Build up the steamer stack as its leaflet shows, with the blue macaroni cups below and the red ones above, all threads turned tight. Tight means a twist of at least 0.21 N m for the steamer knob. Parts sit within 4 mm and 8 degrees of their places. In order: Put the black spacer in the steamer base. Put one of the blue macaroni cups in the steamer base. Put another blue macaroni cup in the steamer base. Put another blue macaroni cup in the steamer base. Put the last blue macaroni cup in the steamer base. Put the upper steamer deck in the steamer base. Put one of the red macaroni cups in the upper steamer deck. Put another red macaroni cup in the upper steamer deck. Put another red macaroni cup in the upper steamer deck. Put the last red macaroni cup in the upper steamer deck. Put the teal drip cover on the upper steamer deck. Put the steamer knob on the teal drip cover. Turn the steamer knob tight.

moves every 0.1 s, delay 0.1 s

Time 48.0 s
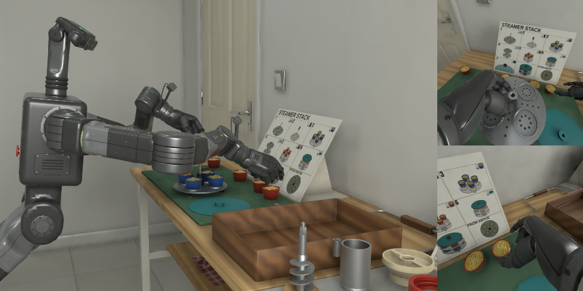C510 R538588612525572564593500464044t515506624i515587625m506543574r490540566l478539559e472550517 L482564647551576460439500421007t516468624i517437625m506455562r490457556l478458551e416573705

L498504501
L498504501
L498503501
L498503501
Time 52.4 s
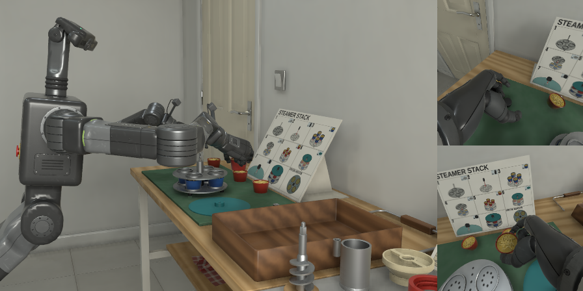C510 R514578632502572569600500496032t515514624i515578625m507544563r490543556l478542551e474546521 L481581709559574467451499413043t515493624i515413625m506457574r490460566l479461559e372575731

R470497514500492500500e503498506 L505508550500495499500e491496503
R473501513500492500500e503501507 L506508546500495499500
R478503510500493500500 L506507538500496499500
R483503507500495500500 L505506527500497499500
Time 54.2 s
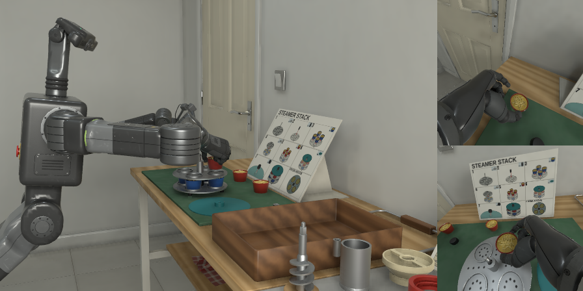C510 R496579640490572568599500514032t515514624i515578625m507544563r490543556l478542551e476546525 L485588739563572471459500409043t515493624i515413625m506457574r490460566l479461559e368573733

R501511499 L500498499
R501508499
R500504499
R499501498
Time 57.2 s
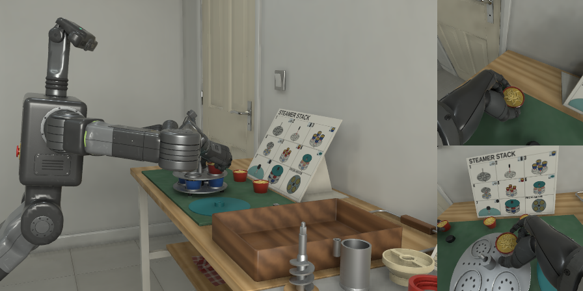C510 R497584639490572568599500514044t515506625i514587626m506545569r490541561l478540555e475550524 L492600736563572472460500408032t515485625i515420625m506457569r490460562l479461555e373580729

R502485484500504500500m500499503r500499503 L499476480500505499500
R504480477500505500500r500500502l501499503e493487483 L497471467501507500500t502487498m500500497r500499497l500500498
R508479473501507500500r500500501e491487481 L496473456500509500500
R513479474501507500500 L497476452500509500500
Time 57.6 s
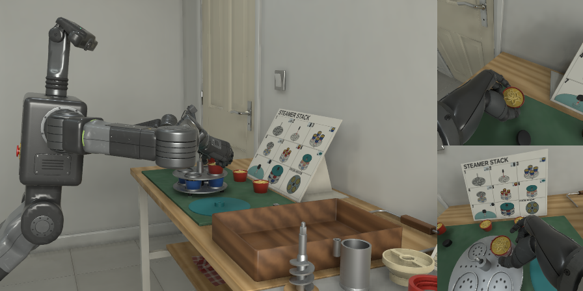C510 R498579633494572569600500508044t515506625i514587626m506543574r490540565l479539558e473546519 L492592728561572468454500411032t514486625i515421625m506457566r490460558l479460553e374576730

R520484478500507500500l500501501 L497481450500509500500m500499498r499499499l500499499
R526491483500507500500 L497484450500509500500
R531500491500507500500 L497486449500509500500
R532508499500507500500 L497487449500509500500m500499499r500498499l500499499e516500495
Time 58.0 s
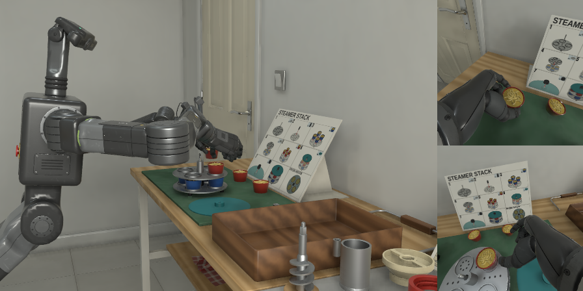C510 R507572624502572570600500497044t515506625i514587626m506543574r490540566l479539560e470543513 L490583706557572460442500418033t515486624i515421625m506456563r490459557l478459552e378576729

R530513505500507500500 L497488449500509500500e518500494
R528516509500507500500 L496490449499509500500e519502492
R526518511500507500500 L496493448499509500500e521504489
R524519512500507499500 L496495449500509500500e522505487
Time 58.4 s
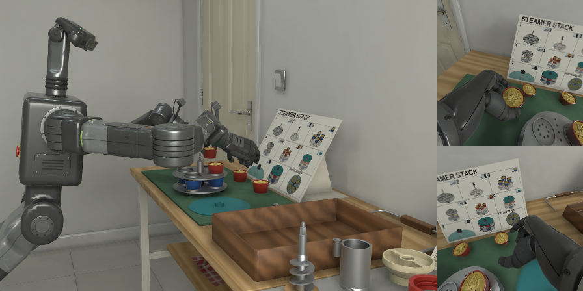C510 R521578625508572569599501487044t515506625i514587626m506543574r490540566l479539560e473546518 L489579684551572453432500427033t515486624i515421625m506455562r490457556l478458551e385577726

R520517510500507499500 L496498456500508500500e519505488
R516514508500506500500 L497500464500507500500e515505489
R510509505500504500500 L498502476500504500500e510504492
R506504503 L498502485500502500500
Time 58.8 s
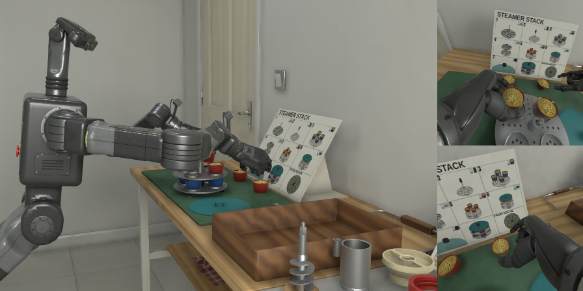C510 R531586630515572568597501478044t515506625i514587626m506543574r490540566l479539560e476550527 L488578664545572447424500435033t515486624i515421625m506455562r490457556l478458551e394579721

R502502501 L498501493
hold
hold
hold
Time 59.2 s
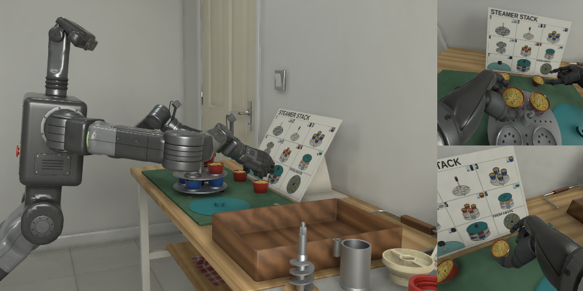C510 R533588630516572568597501476044t515506625i514587626m506543574r490540566l479539560e477551529 L487579660544572447423500437033t515486624i515421625m506455562r490457556l478458551e395580719

hold
hold
R499499501 L499499501
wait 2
R498498500
hold
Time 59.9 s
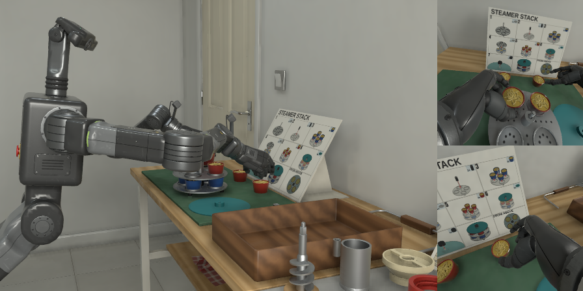C510 R533588631516572568597501476044t515506625i514587626m506543574r490540566l479539560e477551529 L487579661544572447423500436033t515486624i515421625m506455562r490457556l478458551e395580719

R499499500
R500503503 L499501501
R500508506 L499504501
R501515510500501499500e503506512 L499508501
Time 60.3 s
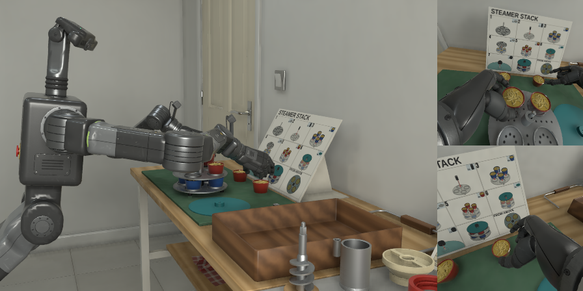C510 R533589632516572568597501476044t515506625i514587626m506543574r490540566l479539560e477551529 L487580661544572447423500436033t515486624i515421625m506455562r490457556l478458551e395580719

R502520513 L499510501
R501519513 L499508501
R501516510t500502500i501499500 L499504500t501490499i501510499
R500510506t500507500i501493500 L499501500t500497500i500503500
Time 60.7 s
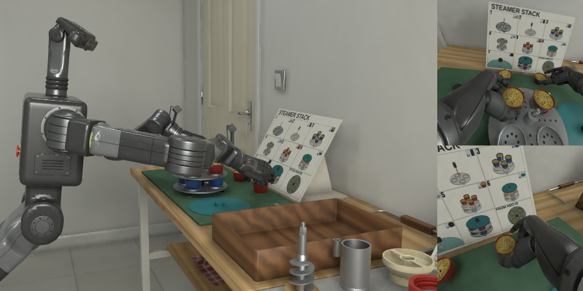C510 R534597637517572567597500476044t515506625i514587626m506543574r490540566l479539560e478555535 L488584661544572446423500437033t515486624i515421625m506455562r490457556l478458551e393582719

R500505503t500511500i500489500 Lt500501500i500499500
R500501502t500505500i500494500 Lt500501500i500499500
Rm500500499r500500499l500500499 Lt500502500i500499500
Rt501506499i501494499m500500497r500500497l500500497 Lt500502500i500498500
Rt501511499i501489499 Lt500505500i500495500m500501502r500501501l500501501
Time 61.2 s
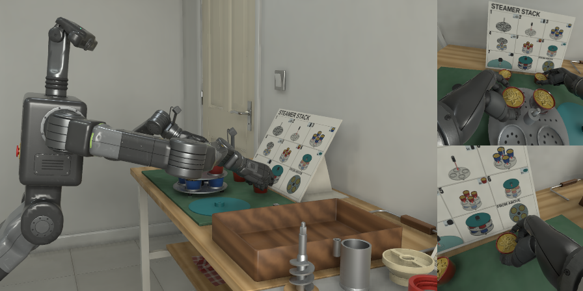C510 R535600638517572567597500475035t515512625i515580626m506543574r490540566l479539560e478557537 L488584661544572447423500437036t515488625i515419626m506455562r490457556l478458551e393582719

Ri501490499m500500497r500500497l501501497 Lt500505500i500494500m500501506r500501502
Rt500514498i501486498m500500497r500500497 Li500496500r500502506l501502505
R498497500m500500497r500500497l501501498 Lm500500506r500501504l501501504
R497492500500499500500m500500497r500500497l500500498 L497496502m500500506
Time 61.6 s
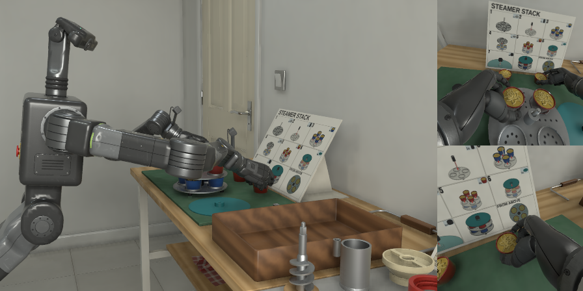C510 R535600638517572567597500475033t515514624i515579625m507543570r490540562l479540556e478557537 L488584661544572447423500436044t515493625i515413626m506456567r490459559l478460553e393582719

R495483499m500500497r500500497l500500498 L494491506500499499500r500500502l500500502
R488471498500498500500e501483494 L489484513500497499500m500500503
R479461497500497500500t502514499m500500497r500501498l500501498e500479490 L487479518500496500500r500500502l500500502
R472459496500497500500e499481488 L488478523500496500500r500500502
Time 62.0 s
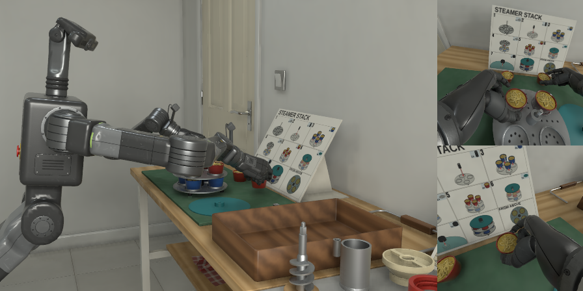C510 R532593638516572568597500477032t514514624i515579625m507543566r490540559l479540553e478554535 L485581664545572447424500435044t515494625i515413626m506456573r490459562l478460557e391581721

R467461496500497500500e498482488 L493478526500496500500r500500502l500500502
R464464496500497500500m500501499r499501499l500501499e498483490 L504485526500496500500r500500502
R461466496500496500500e497484490 L515492525500496500500
R458472495500496500500e497487492 L523503519500495500500r500501501l501500501
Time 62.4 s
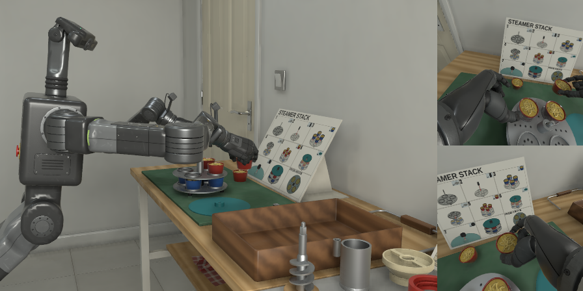C510 R518576636513572569598500481033t515514624i515579625m507544564r490541557l478542552e478545530 L484573675549572450428500430044t515494625i515413626m506456574r490459565l478461559e388576726

R455475495500497500500m500501499r500501499e498488494 L528509512500495499500
R452484494500497501500e498491496 L530514507500495499500
R451491495500496500500e499495496 L530515505500495499500
R452505495500496500500e500502499 L529517503500495500500
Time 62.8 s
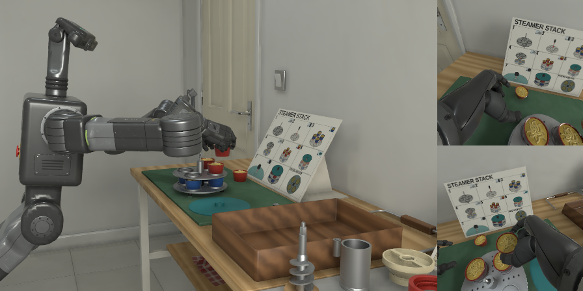C510 R499567634510572569599500486033t515514624i515579625m506545563r490542556l478542551e476540527 L496576682552572453433500425044t515494625i515413626m506456574r490460566l479461560e393577723

R456518495499497501500e501508503 L528519502500496500500
R466524497500497501500e501512503 L524515501500496499500
R476525498500497500500 L518513500500496499500
R485520498 L512510500
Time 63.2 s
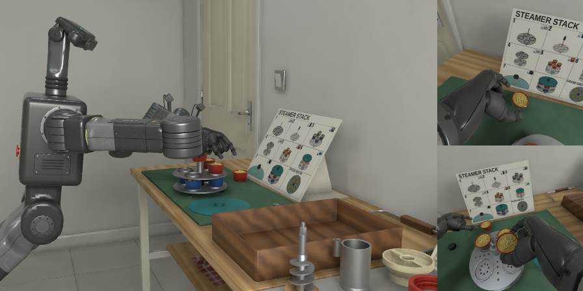C510 R481572632507572569600500490033t515514624i515579625m506545562r490542556l478542551e477543527 L508584683555571456438500422044t515494625i515413626m506456574r490460566l479461560e399579717

R492511499500499500500 L507505500
R496505500 L503502501501499500500
L500500500
hold
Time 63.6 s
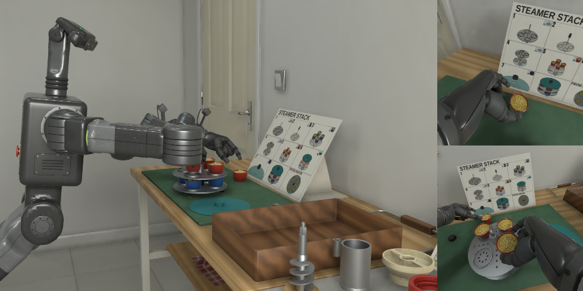C510 R477579632506572569600500492033t515514624i515579625m506545562r490542556l478542551e477547527 L512588683556572458440500420044t515494625i515413626m506456574r490460566l479461560e402581714

hold
R500501499 L501503498
R500505499 L504508496
R500509500 L507516494
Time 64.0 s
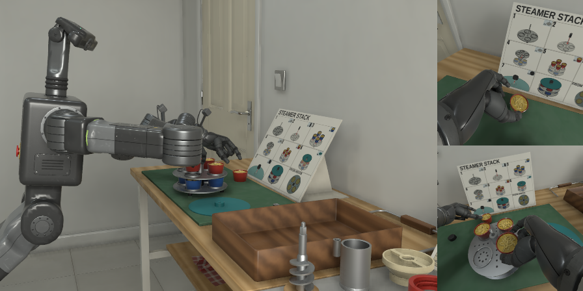C510 R477579632506572569600500492033t515514624i515579625m506545562r490542556l478542551e477547527 L512588683556572459440501420044t515494625i515413626m506456574r490460566l479461560e402581714

R500509500 L509520493499499499500
R500508500 L509520492
R500504500t501511499i501490499 L507515493t500498500i500502500e505504493
R499502500t500504500i500497500 L504510495500500500500t500493500i500507500
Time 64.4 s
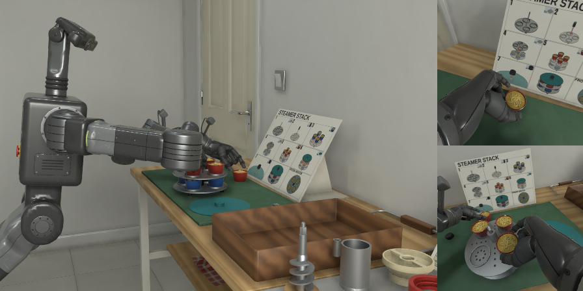C510 R478584632505572569600500492033t515514624i515579625m506545562r490542556l478542551e476550527 L516596680557571458441500420044t515494625i515413626m506456574r490460566l479461560e404585710

Rt500499500i500501500 L502505499t500489500i500511500
Rt500499500i500501500 L500502499t500501500i500502500
Rt500498500i500502500 Lt500497500i500503500m500500499r500500499l500500499
Rt500498500i500502500 Lt500491499i501508499m500500497r500500497l500500497
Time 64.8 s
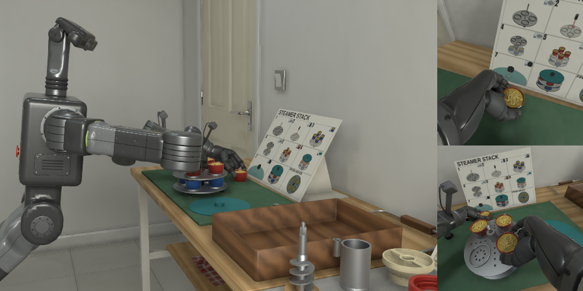C510 R478584632506572569600500492036t515512625i515581625m506545562r490542556l478542551e476551527 L518599679557571458441500420036t515488625i515419626m506456574r490460566l479461560e405585709

Rt500495500i500505500m500499502r500499501l500499501 Lt501487499i502512499
Rt500495500i500505500m500499505r500497503l500500503 L499499500i501511499m500500497r500500497l501500497
Rm500500506r500499506l500499504 Lt501486498i501514498m500500497r500500497
R499498499m500500506r500499505l501498506 L499497500m500500497r500500497l501499498
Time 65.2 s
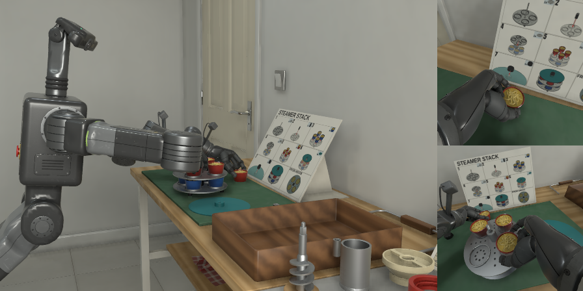C510 R478584632505572569600500492042t515508625i515586625m506544565r490541557l478542552e476551527 L518600679557571458441500420033t515487624i515421626m506456571r490460563l479460556e405585709

R499496496m500500506l501498503 L499491500m500500497r500500497l500500498
R499492491499500500500m500499505r500500502l500500502e497491491 L498482500m500500497l500500498
R499486483498500500500r500500502l500500502e494486483 L493469498500501500500m500500497r500499497l500500498
R500482475498500500500t500502500i500497500r500500503l500499502e489485475 L487458497500502500500
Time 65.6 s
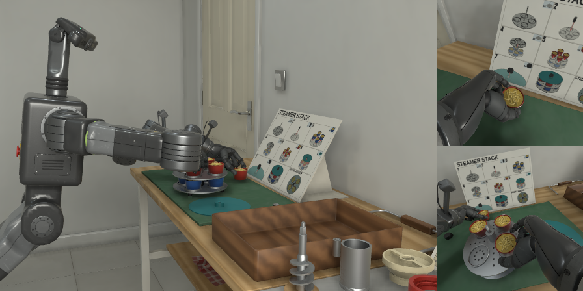C510 R478583630505572569600500492044t515506625i515587625m506544573r490540563l478540557e476549525 L518597679556571458441500420033t515486624i515421625m506456567r490460559l479460554e405584709

R503484470497501501500t500507500i500492500e486487468 L479455494500502500500m500500497l500499498
R506487467497501501500t500511500i500490500e481490464 L472458491500502500500
R510492467497500500500i500495500e477493462 L464464489500502500500m500499498r499499499l500499499
R513498468497500500500t500502500i500497500 L459470487500502500500
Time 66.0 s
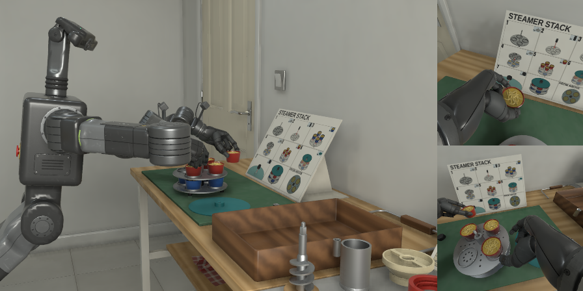C510 R479577618505575566600500491034t515512625i515579625m506543574r490540566l478539559e470544512 L509579676556571457439500421033t515486624i515421625m506456563r490459557l479459551e405578714

R515503469497501500500t500502500 L456478485500502500500
R517507469497501500500i501495500 L454484483500502500500r500498499e487497511
R518511472497500500500t500501500i500499500 L453492481500502501500
R518514474497500501500t500501500 L453498479500502501500
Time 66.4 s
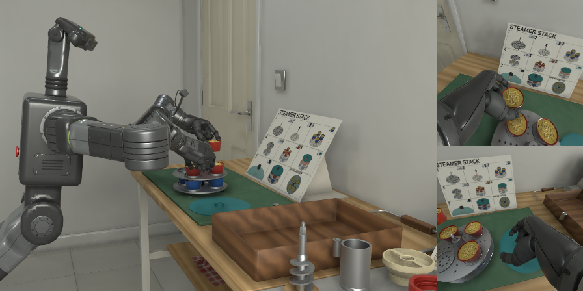C510 R486578604506578563600500491028t515517625i515576625m506543574r490540566l478539559e458543497 L491569670555571456437501423033t515486624i515421625m506455562r490458556l478459551e399576719

R519516476497501501500 L456506477500502501500
R519517479497501500500 L461513475499502500500
R517517482497501499500 L472519476499502500500e494513496
R513514486498501500500 L484521479500502501500e498512494
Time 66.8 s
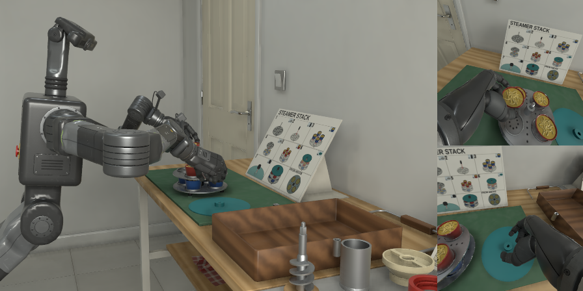C510 R495586593505580559600501490027t515517625i515576625m506543574r490540566l478539559e450545490 L472571660554571454435501424033t515486624i515421625m506455562r490457556l478459551e395580720

R508510491 L493517485e500510494
R505506495499500500500 L498511491e500507495
L500505496500501500500e500504498
Le500501500
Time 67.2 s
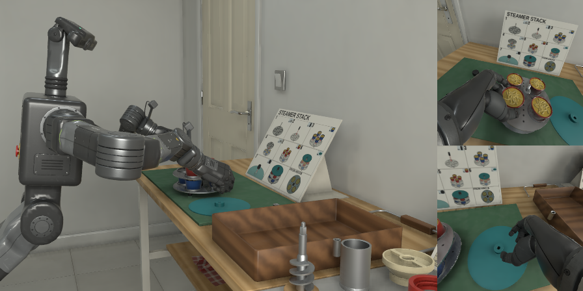C510 R500591588505582557599501490027t515517625i515576625m506543574r490540566l478539559e448545488 L468579653552572454433500425033t515486624i515421625m506455562r490457556l478459551e395584717

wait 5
R499499501
hold
R499499501
hold
hold
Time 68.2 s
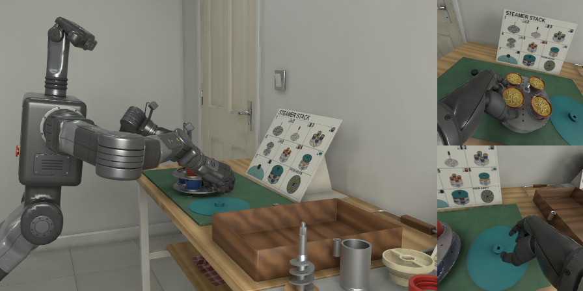C510 R500591588506582557599500490027t515517625i515576625m506543574r490540566l478539559e448546488 L468579653552572453433500426033t515486624i515421625m506455562r490457556l478459551e395584717

R498503503 L499502501t502484498i502516498
R498509507 L499506501t502480497i502520497
R498516511 L499509501t502479497i502521496
R499520514 L499510501t502478496
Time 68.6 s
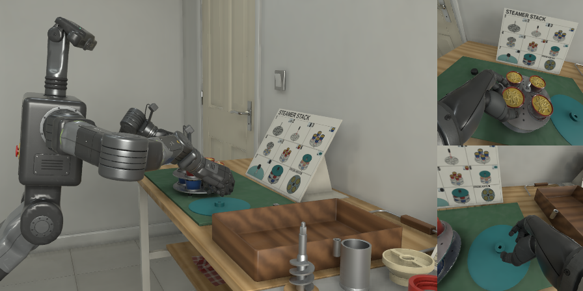C510 R499594590506582557599500490027t515517625i515576625m506543574r490540566l478539559e450546489 L469581653552572453433500426033t515486624i515422625m506455562r490457556l478459551e394585717

R499520514 L499508501
R499516511t500503500i500497500e511505511 L499504501t501483498i501516498
R499510507t500509500i500491500e508502509 L499502500t500495500i500505500
R499505504500501499500t500512500i500488500 Lt500501500i500499500
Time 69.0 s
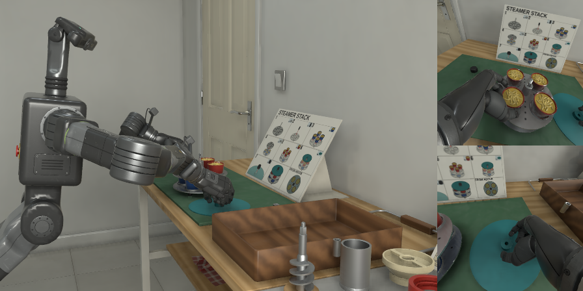C510 R499602595505582557599501490024t515519625i515574625m507543574r490540566l478539559e455550494 L469584653552572453433500426033t515486624i514421625m506455562r490457556l478459551e391587717

Rt500502500i500498500 Lt500501500
Rt501508498i502491498m500500499r500501499l501500499 Lt500502500i500499500
Rt501515496i503484496m500500497r500500497l501500497 Lt500502500i500498500
R499499501t501518495i502482495 Lt500505500i500494500m500501502r500501501l500501501
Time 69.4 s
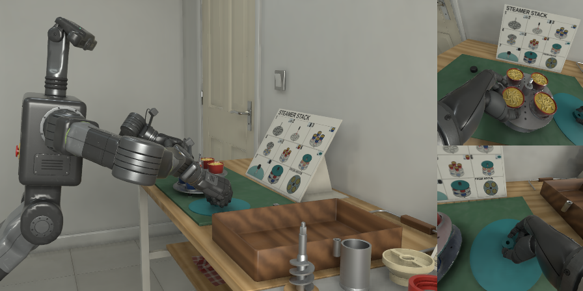C510 R499603596506582557599500489012t515527624i516566625m507544573r490540565l479539559e456550495 L469585653552572453433500426037t515489624i515419625m506455562r490457556l478459551e391587717

Rt501511497i501490497m500500497r500500497l501500497 Lt500505500i501494500m500501506r500501502l501502503
Rt501508498i501492498m500500497r500500497 Lr500502506l501502505
R499498500m500500497r500500497l501501498 L498498501i500499500m500500506r500501504
R499492500m500500497r500500497l500500498 L495494504500499500500m500500506
